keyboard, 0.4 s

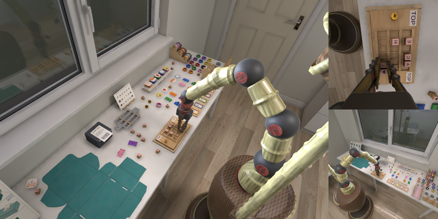R 188 1032 836, 0 100 -1, -85 1 53, 17. Base. Camera 1085, 5 72 69, 100 -7 0

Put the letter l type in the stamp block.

> z15
